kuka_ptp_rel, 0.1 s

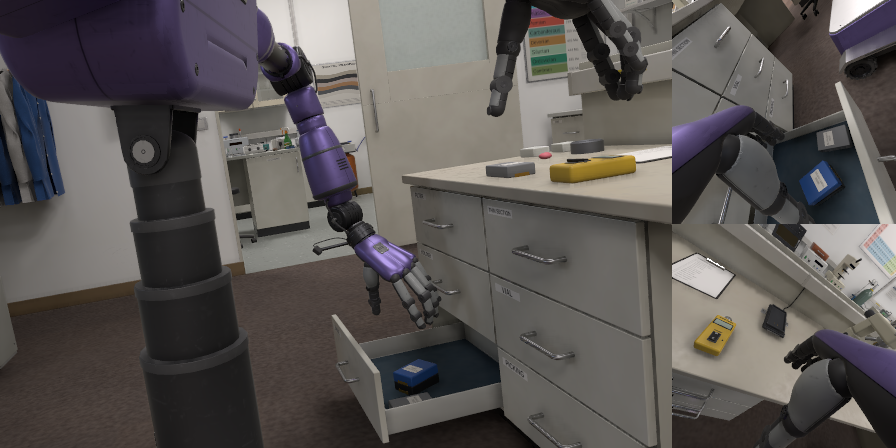R joints 108 5 -94 108 -116 92 -77, 652 118 797, 0 0 -100, 100 0 0, 168, tips 26 -19 216, 37 182 218, 7 183 219, -22 184 213, -49 181 180. L joints 76 83 -146 90 -125 -25 170, 353 765 240, 14 14 -98, -67 74 1, 168, tips 26 18 216, 37 -179 219, 7 -182 220, -22 -181 213, -49 -179 181. Torso joints 332. Camera 330 -869 780, -7 99 -15, 99 5 -14

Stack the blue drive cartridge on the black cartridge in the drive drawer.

L: PTP_REL {A1 0.15, A2 0.17, A3 0.03, A4 0.22, A5 -0.17, A6 0.21, A7 0.04}
